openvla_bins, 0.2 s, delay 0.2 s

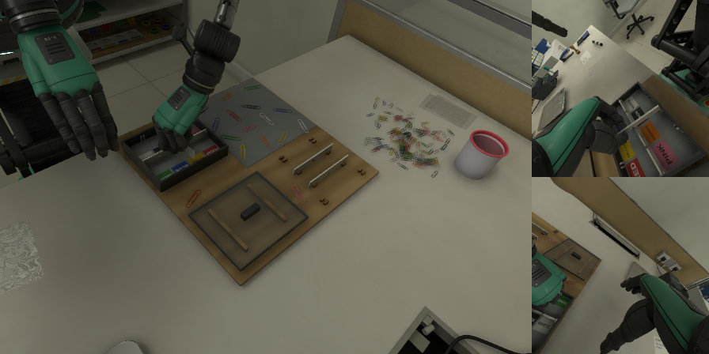R -260 -82 560, -13 64 75, 64 64 -43, 96, tips 15 -12 123, 21 106 124, 4 106 125, -13 107 122, -28 104 102. L -174 -70 761, 0 60 80, 77 -51 38, 0, tips 15 -39 124, 21 -54 123, 4 -53 122, -10 -40 62, -21 -39 57. Camera 609, 13 -64 -75

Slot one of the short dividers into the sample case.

128 128 128 128 128 128 255 128 128 128 128 128 128 128 128 128 128 128 128 128 128 128 128 128 129 128 128 128 2 128 128 128 128 128 128 128 128 128 128 128 128 128 128 128
